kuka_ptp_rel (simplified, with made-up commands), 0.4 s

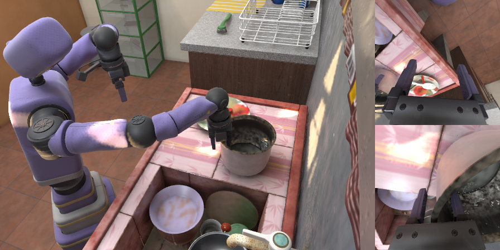R joints 103 33 -93 44 90 -89 123, 509 -261 77, 6 -3 -100, 92 -38 6, 36. L joints 116 11 -68 103 114 -109 100, 276 -25 219, 0 0 -100, 0 100 0, 68. Torso joints 256. Camera 207 -798 721, 26 70 -67, 91 -41 -8

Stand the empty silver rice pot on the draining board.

R: PTP_REL {A1 2.90, A2 -1.69, A3 0.65, A4 -2.90, A5 -0.01, A6 -4.32, A7 -1.30}
R: GRIP(38.9)
